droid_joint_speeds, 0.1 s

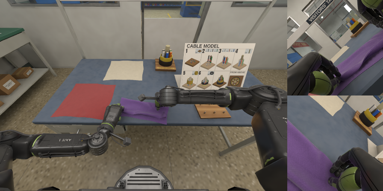R joints 80 34 -96 117 42 -82 90, 459 -81 824, -3 0 -100, 100 -3 -3, 7, tips 15 36 125, 21 58 125, 4 57 125, -13 59 122, -28 61 109. L joints 46 51 -93 133 -33 -76 87, 428 128 821, 63 -1 -78, -76 21 -62, 0, tips 16 -46 121, 22 -57 126, 4 -54 124, -13 -51 122, -28 -53 109. Torso joints 354. Base. Head 0 48. Camera 101 1 1321, 67 0 -74, 0 -100 0

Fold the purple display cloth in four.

[-0.03, -0.01, -0.01, -0.02, -0.03, 0.01, 0.01, 0.93, 0.000, 0.000, 0.000, 0.000, 0.000, 0.000, 0.000, 0.000, 0.000, 0.000, 0.000, 0.000, 0.000, 0.000, 0.000, 0.00, 0.00, 0.00, 0.00, 0.00, 0.00, 0.00, 1.00, 0.000, 0.000, 0.000, 0.000, 0.000, 0.000, 0.000, 0.000, 0.000, 0.000, 0.000, 0.000, 0.000, 0.000, 0.000, 0.000, 0.000, 0.000, 0.00, 0.00, 0.00]
